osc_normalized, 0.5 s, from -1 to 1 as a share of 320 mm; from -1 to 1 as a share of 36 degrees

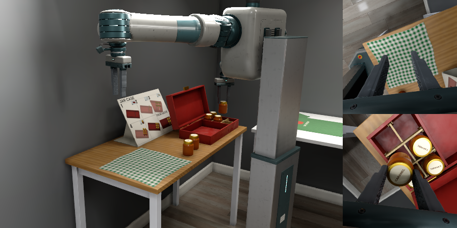R 551 -541 176, 0 0 -100, 55 83 0, 51. L 428 450 397, 0 0 -100, 100 -3 0, 46. Base. Camera -737 1334 700, 67 -70 -26, -72 -69 1

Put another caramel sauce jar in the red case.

[0.001, 0.001, -0.138, 0.001, 0.001, -0.013, 0.40, 0.000, 0.000, 0.000, 0.000, 0.000, 0.000, 0.28, 0.000, 0.000, 0.000]
